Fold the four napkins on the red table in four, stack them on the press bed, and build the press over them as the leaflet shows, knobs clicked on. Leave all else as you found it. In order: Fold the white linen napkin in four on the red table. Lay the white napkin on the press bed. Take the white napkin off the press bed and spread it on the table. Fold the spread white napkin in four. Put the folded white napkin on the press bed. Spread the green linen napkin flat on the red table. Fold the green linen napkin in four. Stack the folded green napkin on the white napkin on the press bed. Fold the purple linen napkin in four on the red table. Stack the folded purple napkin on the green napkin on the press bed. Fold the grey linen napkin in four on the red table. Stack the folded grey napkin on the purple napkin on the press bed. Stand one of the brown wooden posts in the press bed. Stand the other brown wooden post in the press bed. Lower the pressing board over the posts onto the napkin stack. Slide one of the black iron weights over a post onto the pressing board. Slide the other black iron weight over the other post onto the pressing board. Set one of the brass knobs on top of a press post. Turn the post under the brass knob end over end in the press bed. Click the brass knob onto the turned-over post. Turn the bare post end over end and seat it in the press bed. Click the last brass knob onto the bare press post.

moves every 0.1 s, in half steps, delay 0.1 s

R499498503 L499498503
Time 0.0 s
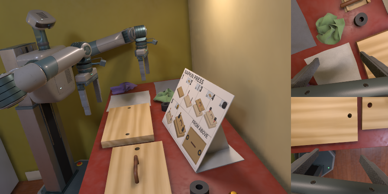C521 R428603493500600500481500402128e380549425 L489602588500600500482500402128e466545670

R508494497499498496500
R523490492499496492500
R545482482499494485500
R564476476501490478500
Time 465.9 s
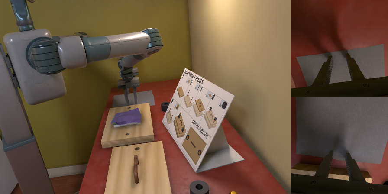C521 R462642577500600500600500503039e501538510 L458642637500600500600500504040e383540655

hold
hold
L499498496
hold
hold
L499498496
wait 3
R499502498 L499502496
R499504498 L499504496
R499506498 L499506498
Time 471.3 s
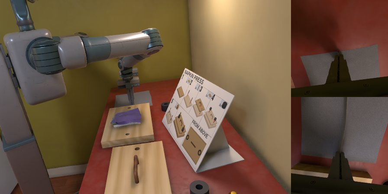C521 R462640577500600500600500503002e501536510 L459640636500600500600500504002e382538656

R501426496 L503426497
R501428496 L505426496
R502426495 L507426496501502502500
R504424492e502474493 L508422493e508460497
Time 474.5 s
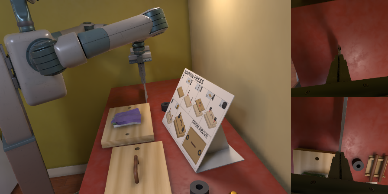C521 R485607576500600500600500500002e507518496 L483607636499600500600501504002e400525647

hold
R492504496 L492506496501500497500
R484512497501502497500 L484512495501500496500e490504508
R472522497501502496500 L473522495500502494500e472504516
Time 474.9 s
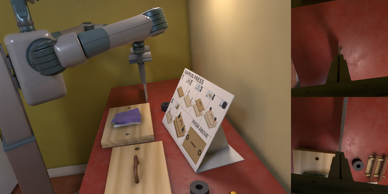C521 R485607576500600500600500500002e507518497 L483607636500600500600500504002e399525648

R463526498502502493500 L465526495501502491500e463506521
R457526498501502491500 L458526495501500491500e453512525
R454524497501500489500e486502532 L454524497501500489500
R453522497500500487500e481496538 L452520495500500487500
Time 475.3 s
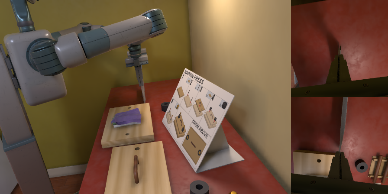C521 R479612576504600501600496499002e505519500 L477612635505600501600495503002e391526652

R452518495500500487500 L452518495500500487500
R450518496502500487500 L449518494500500487500
R452518495502500487500 L449518494500500487500
R452518495502500487500 L452518495499500485500
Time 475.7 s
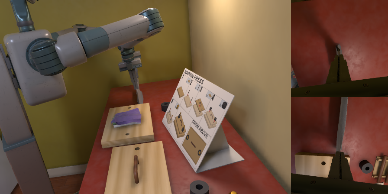C521 R471615575512599501599488499002e502518507 L469615635512599501599488503002e380527657

R452520495501500485500 L452522495499500485500
R454522495501500485500 L453522497499500485500
R454524497500500483500 L454524497501500485500
R456526496499500485500 L456524496500500483500
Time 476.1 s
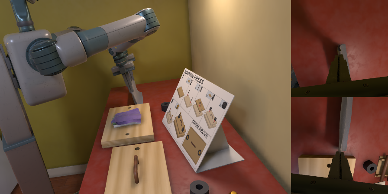C521 R464619575520598501598480499002e497518515 L461619635520598500598480503002e368530660

R456528496499500485500 L456526494500500483500
R458528495501500485500 L456528496500500483500
R458528495500500483500 L458528495501500485500
R456528496500500483500 L458530495501500485500
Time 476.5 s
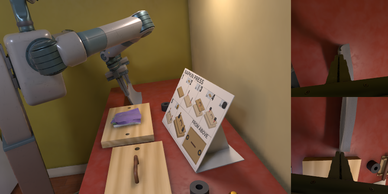C521 R457624575529596501596471499002e491521523 L454624635529596501596471503002e357534662

R458530495500500483500 L460530495500500483500
R460532495500500483500 L459530497500500483500
R461532497502500482500 L461530497500500483500
R463534496500500483500e453546548 L463532496500500483500
